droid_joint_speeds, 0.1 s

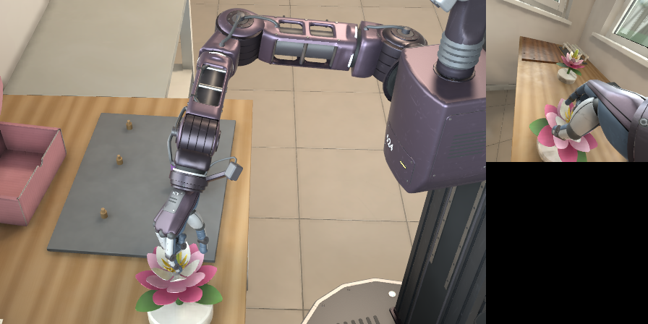R joints 98 19 -101 90 86 -40 48, 527 111 167, -18 31 -93, 83 56 3, 28, tips 13 11 105, 13 67 105, 5 37 62, -8 34 56, -18 33 50. Torso joints 592. Base. Camera 592 783 1003, -17 -71 -68, -97 22 0

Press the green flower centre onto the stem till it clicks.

[0.30, -0.07, 0.09, 0.00, 0.14, -0.39, 0.00, 0.65, 0.000, 0.000, 0.000, 0.000, 0.000, 0.000, 0.000, 0.000, 0.000, 0.000, 0.000, 0.000, 0.000, 0.000, 0.000, 0.002, 0.000, 0.000, 0.00]
